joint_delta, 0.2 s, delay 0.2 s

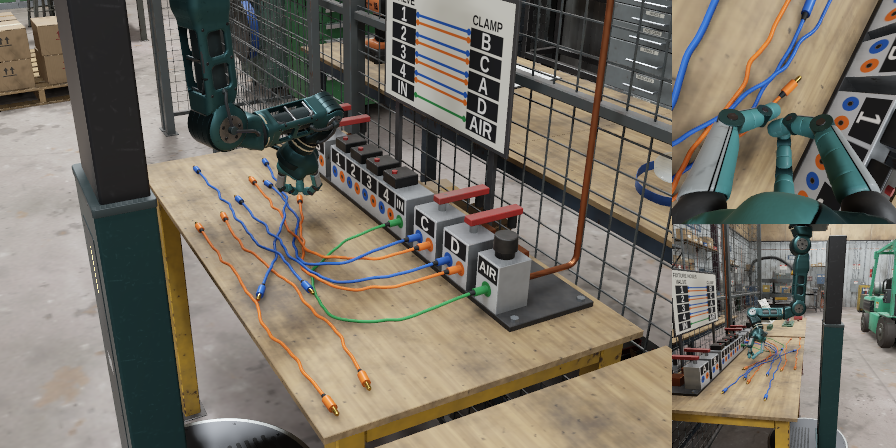R joints -17 -5 95 30 -109 6, 322 190 881, 23 50 -84, 96 2 27, 10, tips 0 -14 152, -10 -6 133, -12 7 152. Torso joints 837. Base. Camera -299 -1374 1605, 37 82 -44, 91 -42 -2

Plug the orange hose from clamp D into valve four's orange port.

R490516455490512468499t500500500i501501501m500500500 B500500500
